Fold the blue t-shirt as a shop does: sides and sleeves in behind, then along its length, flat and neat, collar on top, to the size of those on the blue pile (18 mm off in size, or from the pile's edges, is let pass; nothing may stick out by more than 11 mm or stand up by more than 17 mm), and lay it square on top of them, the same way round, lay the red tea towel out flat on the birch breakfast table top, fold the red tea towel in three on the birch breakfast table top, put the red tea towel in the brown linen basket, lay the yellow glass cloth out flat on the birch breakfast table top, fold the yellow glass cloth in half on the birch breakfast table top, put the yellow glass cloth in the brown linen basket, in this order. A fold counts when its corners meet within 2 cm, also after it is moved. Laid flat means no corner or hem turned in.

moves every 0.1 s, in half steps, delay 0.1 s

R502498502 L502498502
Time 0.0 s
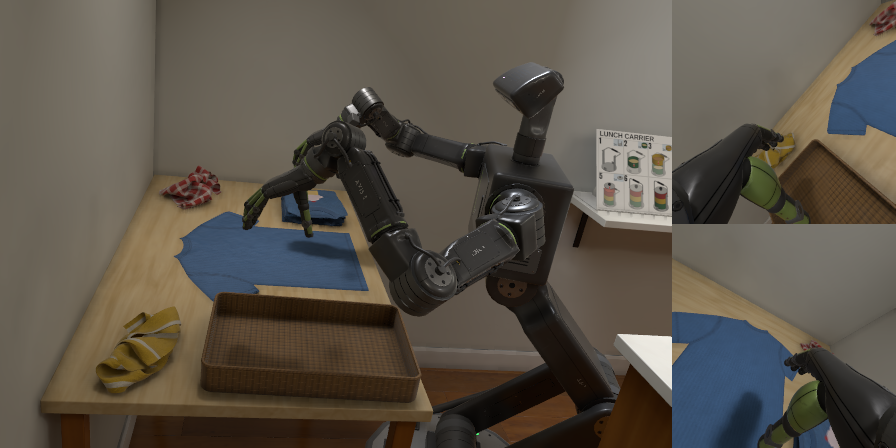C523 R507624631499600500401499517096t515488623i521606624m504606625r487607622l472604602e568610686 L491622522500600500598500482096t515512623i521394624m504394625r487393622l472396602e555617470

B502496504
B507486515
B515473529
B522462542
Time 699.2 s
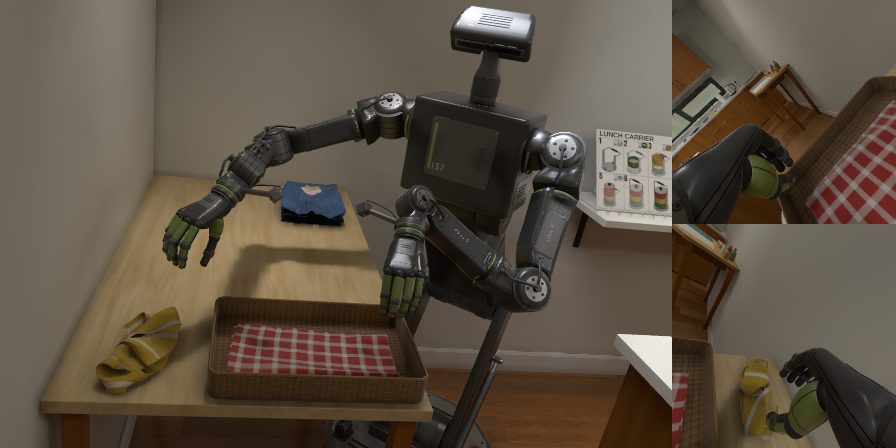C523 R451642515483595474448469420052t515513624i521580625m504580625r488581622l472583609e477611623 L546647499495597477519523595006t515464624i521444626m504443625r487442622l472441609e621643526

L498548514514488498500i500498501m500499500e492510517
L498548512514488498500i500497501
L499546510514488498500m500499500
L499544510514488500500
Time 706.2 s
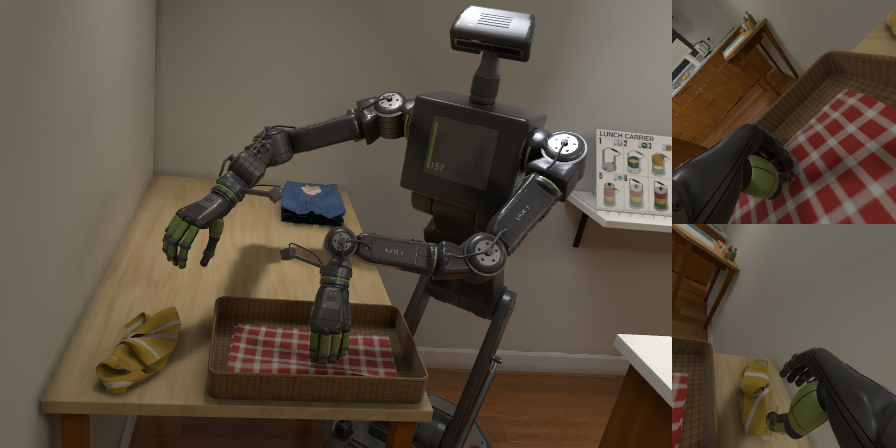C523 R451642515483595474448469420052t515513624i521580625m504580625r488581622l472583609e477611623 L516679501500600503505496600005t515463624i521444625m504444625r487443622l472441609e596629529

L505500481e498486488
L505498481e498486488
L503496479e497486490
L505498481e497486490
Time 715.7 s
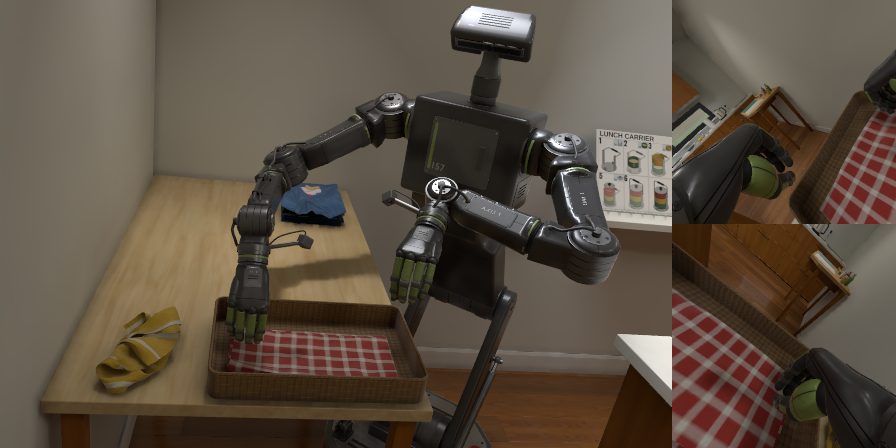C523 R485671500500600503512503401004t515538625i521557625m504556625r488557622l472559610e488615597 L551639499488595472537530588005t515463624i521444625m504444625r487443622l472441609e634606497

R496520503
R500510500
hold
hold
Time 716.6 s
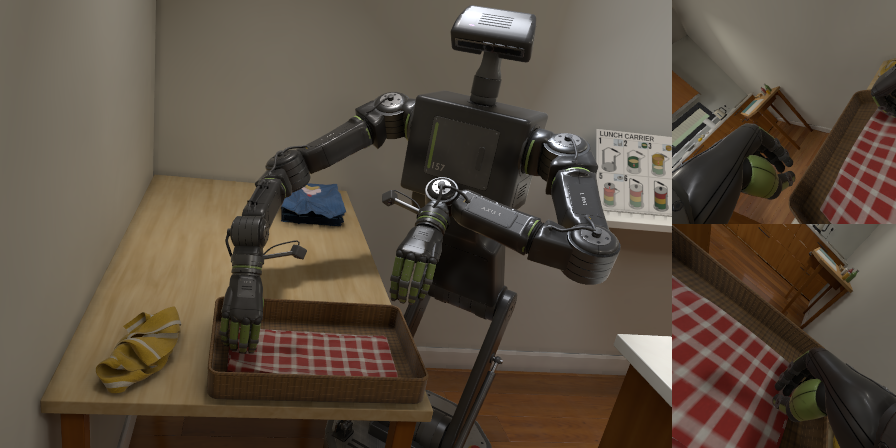C523 R483677500500600504512504401004t515538625i521557625m504556625r488557622l472559610e489617596 L551639499488595472537530588005t515463624i521444625m504444625r487443622l472441609e634606497

R501500480
R503498479
R503498479
R503498479
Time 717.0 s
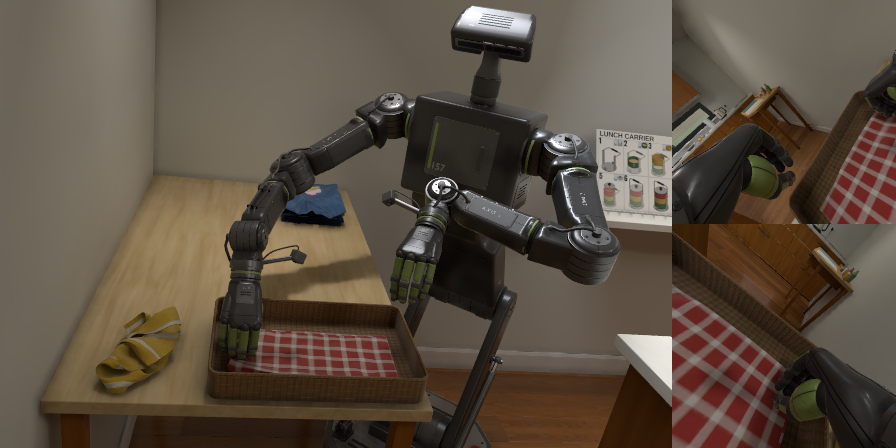C523 R483677495500600504512504401004t515538625i521557625m504556625r488557622l472559610e493616590 L551639499488595472537530588005t515463624i521444625m504444625r487443622l472441609e634606497

R503498479
R503498481
R502496484
R504496485
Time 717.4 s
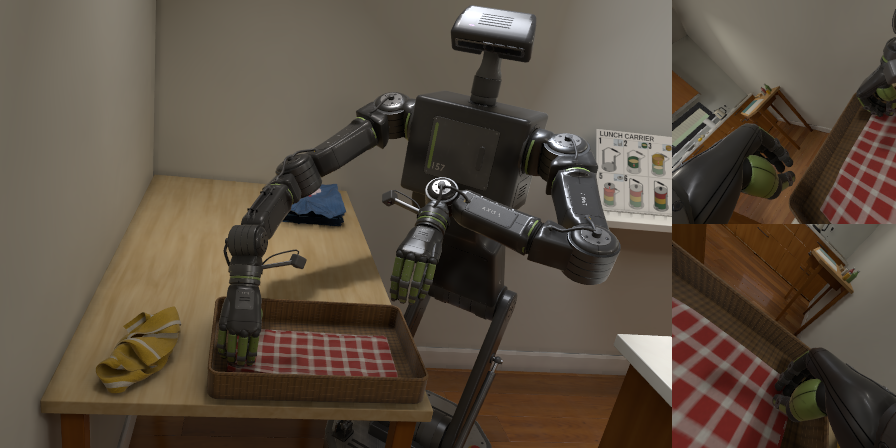C523 R483678490500600504512504401004t515538625i521557625m504556625r488557622l472559610e497615584 L551639499488595472537530588005t515463624i521444625m504444625r487443622l472441609e634606497

R504496489
R503498493
hold
hold
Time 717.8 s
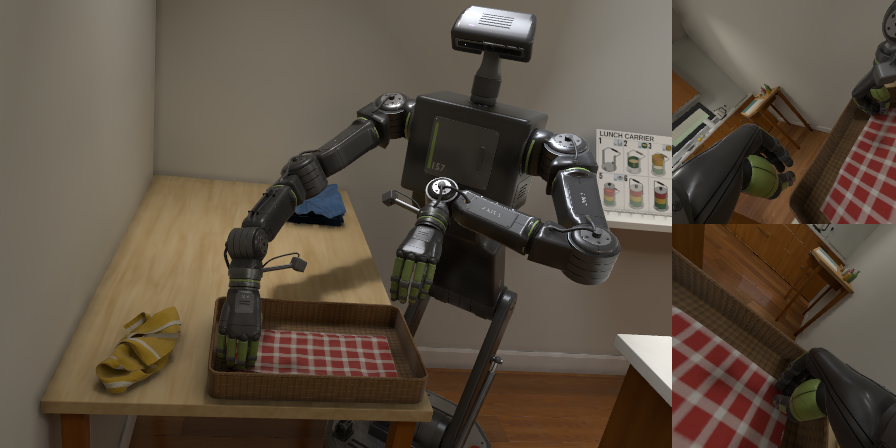C523 R484678487500600504512504401004t515538625i521557625m504556625r488557622l472559610e500614580 L551639499488595472537530588005t515463624i521444625m504444625r487443622l472441609e634606497

R501496504
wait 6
R503500504
R503504504
R503508504
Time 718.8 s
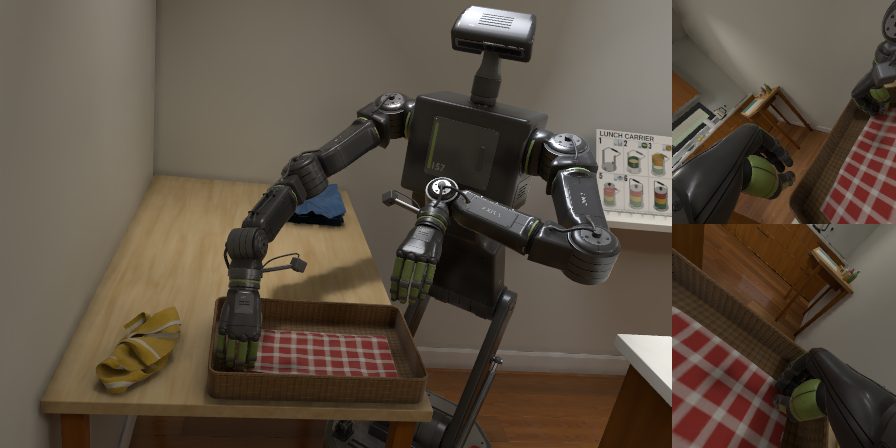C523 R483678487500600503512504401004t515538625i521557625m504556625r488557622l472559610e500614580 L551639499488595472537530588005t515463624i521444625m504444625r487443622l472441609e634606497

R503508504
R503506504
R503502504
R503500504
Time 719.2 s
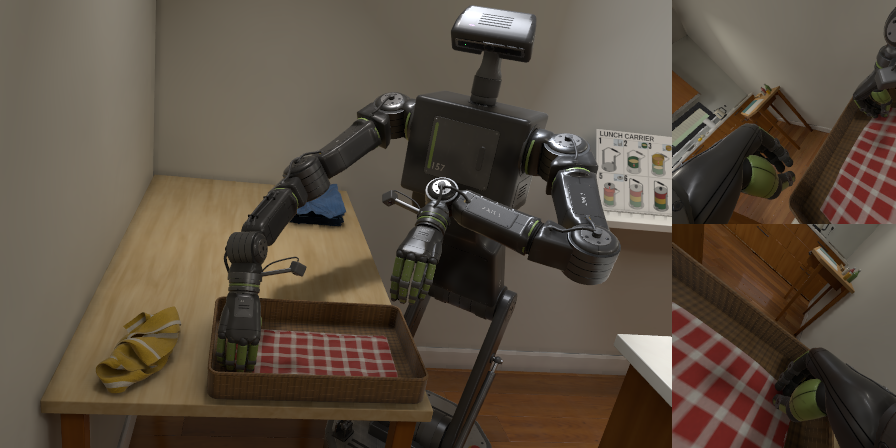C523 R483680487500600503511503401004t515538625i521557625m504556625r488557622l472559610e501615580 L551639499488595472537530588005t515463624i521444625m504444625r487443622l472441609e634606497

hold
Ri500499500
hold
R503496504t500494500i500505500m500506500r500506500l500505500
R503480504t500482500i500520500m500521500r500517500l500514500
R501458506498500500500t500480500i499523499m500523499l500515500
R499432506494504499500i500517500m500516500
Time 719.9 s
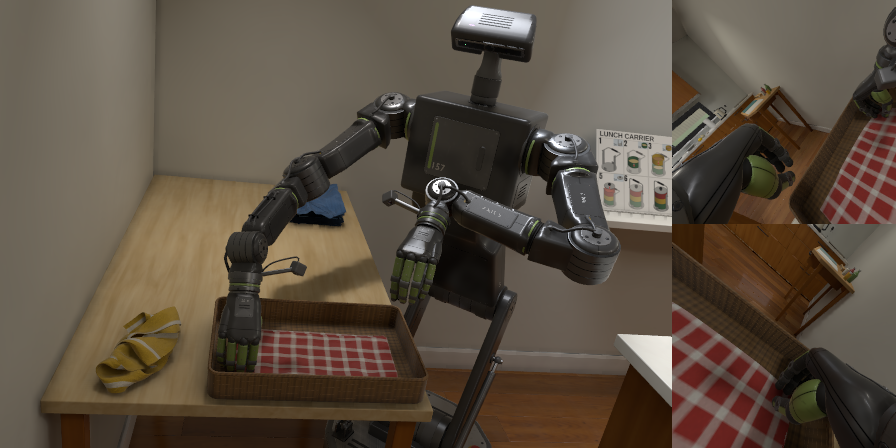C523 R484679487499600504512504401015t515532625i521562625m504563625r488562622l472564610e500614580 L551639499488595472537530588005t515463624i521444625m504444625r487443622l472441609e634606497

R496416511492510499500i500506500r500508500l501509499e453476537
R488414518490516499500m500500501
R477424524486522500500i500499500
R466438527486526500500t500499500i500499500
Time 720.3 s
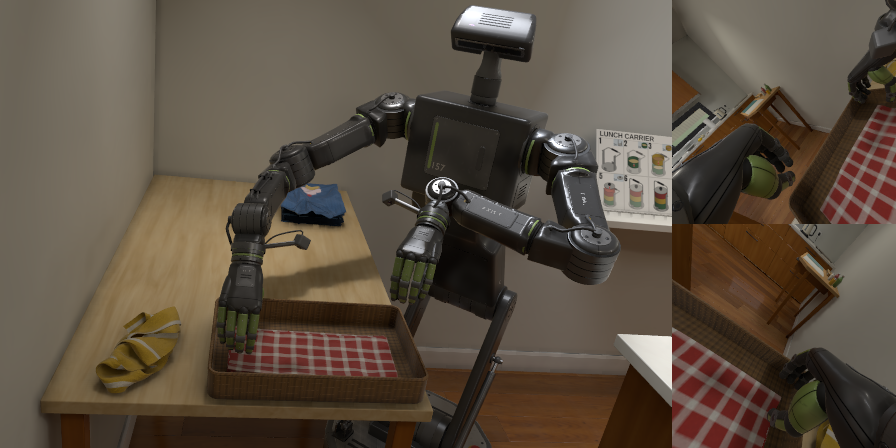C523 R482663489499600498505498400046t515517625i521578625m504578625r488576622l473578609e490610589 L551639499488595472537530588005t515463624i521444625m504444625r487443622l472441609e634606497

R460448528486526500500
R455458527486526500500
R453468525486528502500
R447472524488528502500
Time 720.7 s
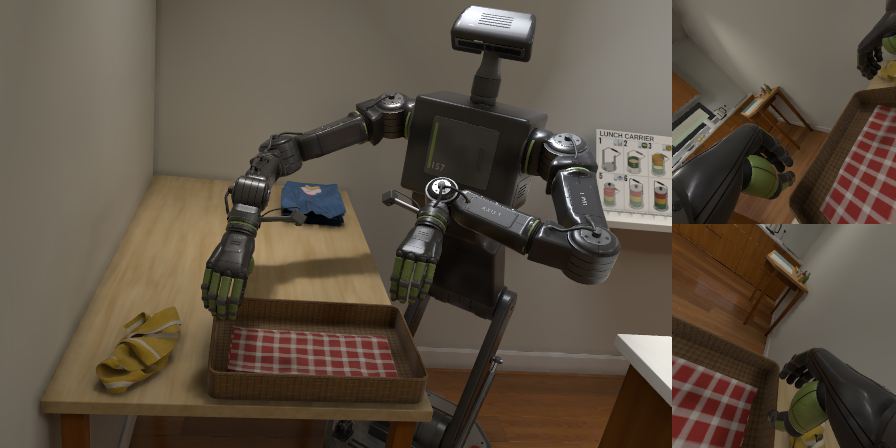C523 R474652495498599487486487402046t515517625i521577625m504578626r488578622l473580609e483609601 L551639499488595472537530588005t515463624i521444625m504444625r487443622l472441609e634606497

R443476523490528501500
R444482518492526503500
R452488515493522505500
R463492511494516503500
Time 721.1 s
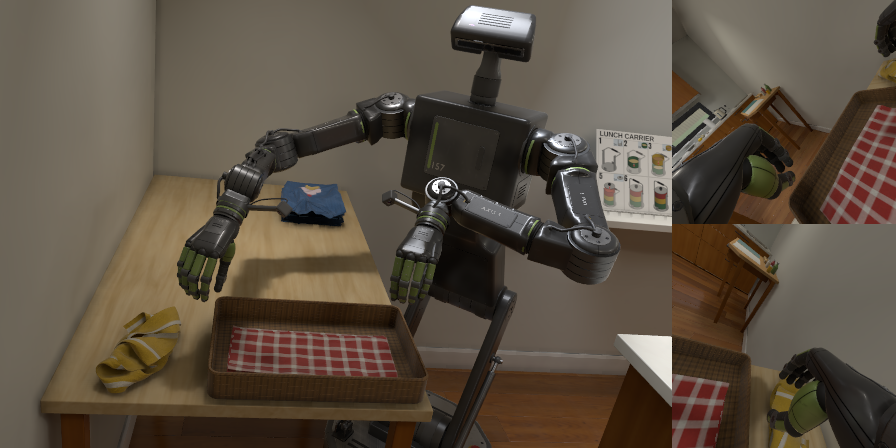C523 R461647499493598480466479408046t515517625i521577625m504578626r488578622l473580609e480609607 L551639499488595472537530588005t515463624i521444625m504444625r487443622l472441609e634606497

R475496508496510503500
R488498504498506502500
R498498502
hold
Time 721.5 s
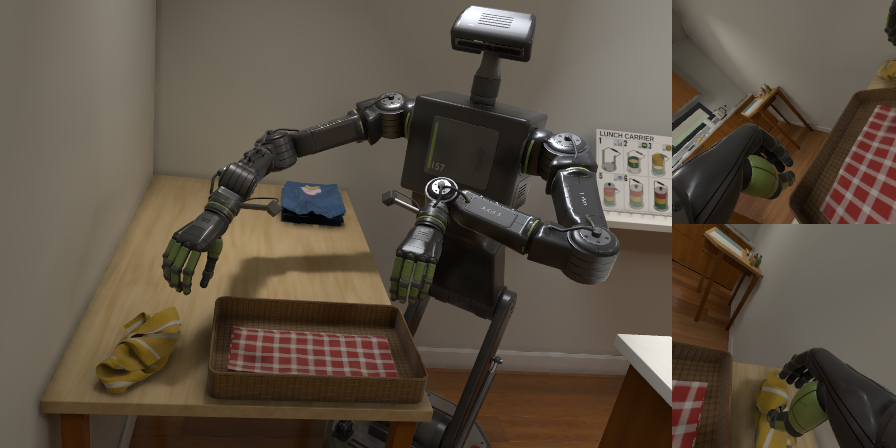C523 R455647500490597478459476412046t515517625i521577625m504578626r488578622l473580609e480609608 L551639499488595472537530588005t515463624i521444625m504444625r487443622l472441609e634606497

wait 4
R504496499
hold
R502498500
hold
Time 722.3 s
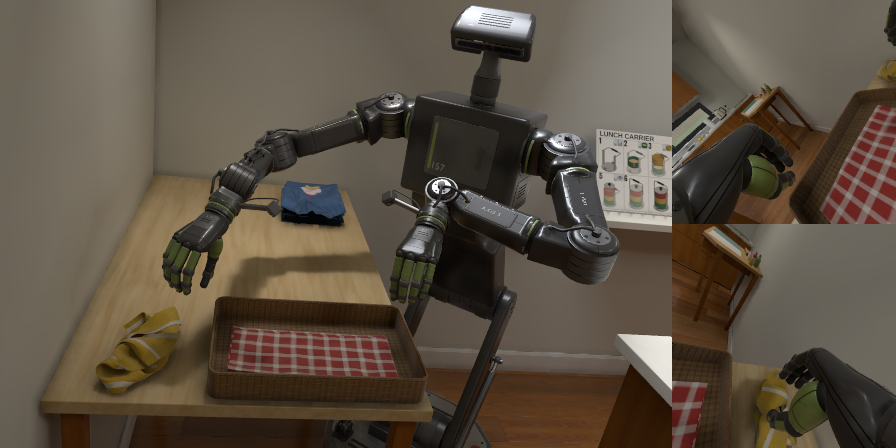C523 R455647500489597478459476412046t515517625i521577625m504578626r488578622l473580609e480609608 L551639499488595472537530588005t515463624i521444625m504444625r487443622l472441609e634606497

hold
B500501494
B501504485
B503506473
B505509463
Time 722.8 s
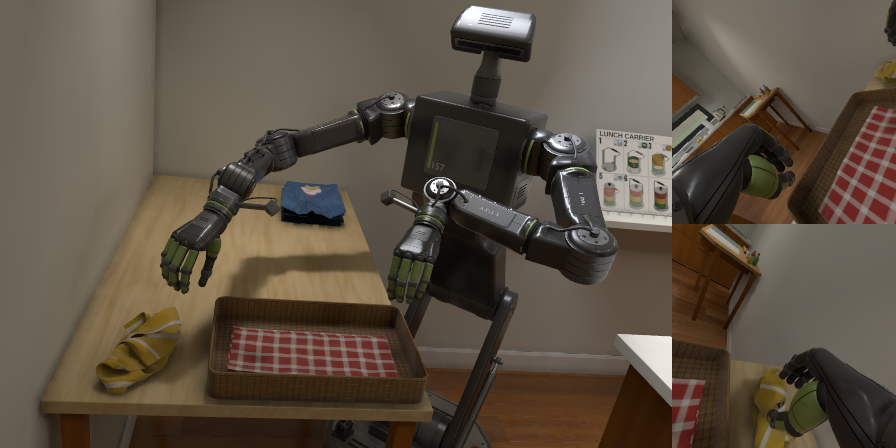C523 R453647502489597478457476413046t515517625i521577625m504578626r488578622l473580609e481609610 L549639500488595472539530587005t515463624i521444625m504444625r487443622l472441609e632606496

B506511454
B506513445
B507514437
B508516431
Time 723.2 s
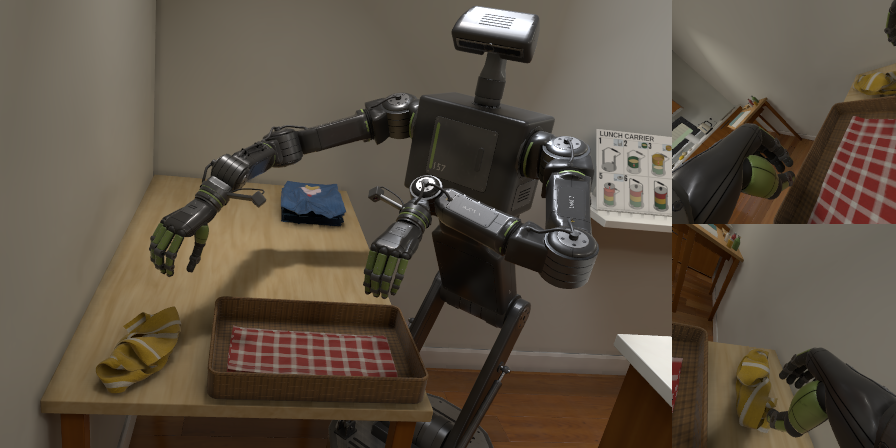C523 R442647518486597480446476419046t515517625i521577625m504578626r488578622l473580609e484609622 L537639503484595474550530581005t515463624i521444625m504444625r487443622l472441609e619606489

B509517426
B509518422
B509518420
B510518420
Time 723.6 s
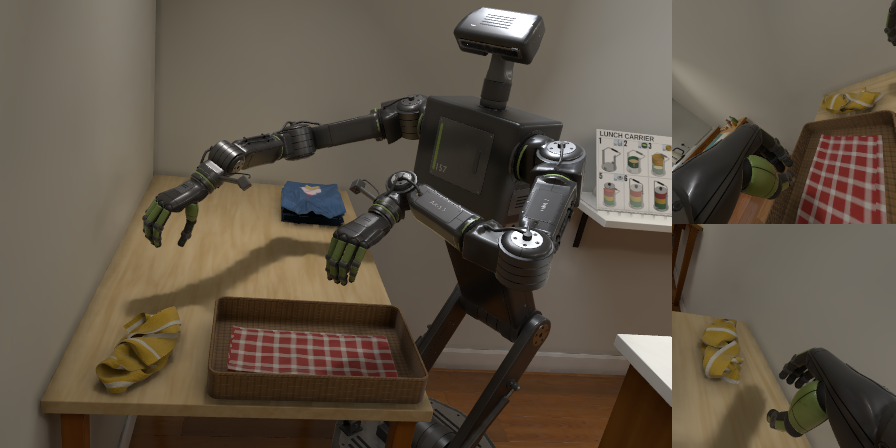C523 R430647548482597483430476433046t515517625i521577625m504578626r488578622l473580609e493609640 L519639513479595478567530568005t515463624i521444625m504444625r487443622l472441609e596606481

B510518421
B509518423
B508517428
B508515433
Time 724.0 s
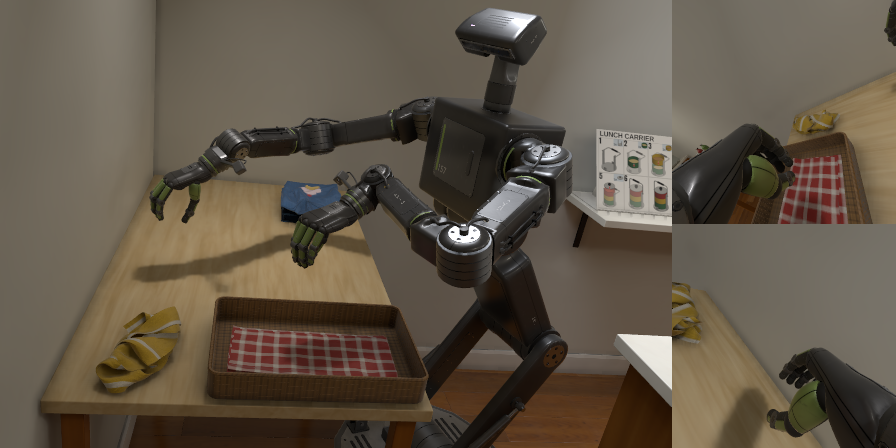C523 R424647583479597488416476452046t515517625i521577625m504578626r488578622l473580609e507609657 L502639527475595484581530551005t515463624i521444625m504444625r487443622l472441609e569606478

B507513440
B506512448
B505510457
B503508467
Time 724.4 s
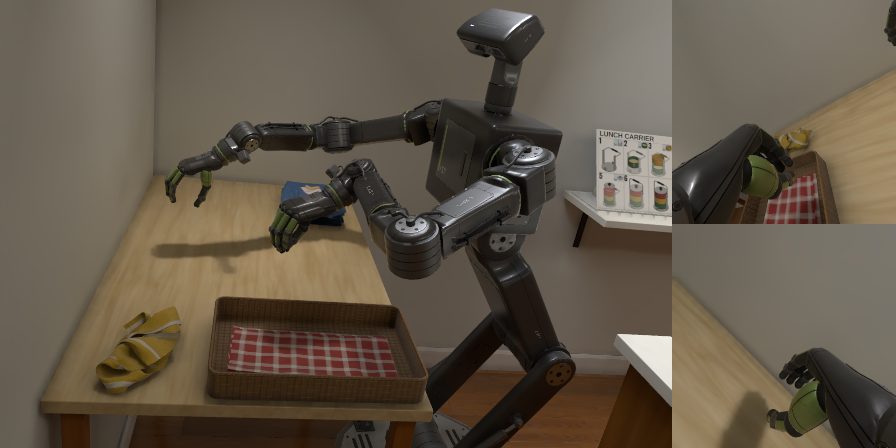C523 R425647610477597492409476468046t515517625i521577625m504578626r488578622l473580609e520609668 L492639541472595489589530535005t515463624i521444625m504444625r487443622l472441609e549606481

B502505478
R504496499 B501503489
hold
hold
